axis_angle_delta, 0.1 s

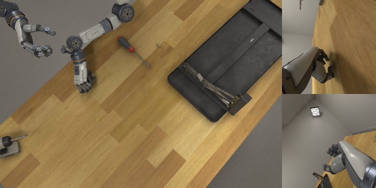R 466 -1 396, 22 98 0, 98 -22 0, 40, tips 15 19 124, 21 74 125, 4 75 126, -12 75 122, -28 77 109. L 486 67 4, 24 52 -82, -91 41 -1, 10, tips 17 -29 107, 18 -65 108, 7 -44 74, -10 -40 66, -21 -39 59. Camera 956 315 1205, -33 -2 -94, 4 100 -3

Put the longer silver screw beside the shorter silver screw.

right gripper: 4.0; thumb: 0.0 0.0 0.0; index: 0.0 0.0 0.0; middle: -0.1 0.0 0.0; ring: 0.0 0.0 0.0; little: 0.0 0.1 0.0
left position: 0.0 0.0 1.4; index: 0.0 0.0 0.0; middle: 0.0 0.0 0.0; ring: 0.0 0.0 -0.1; little: 0.0 0.0 0.0
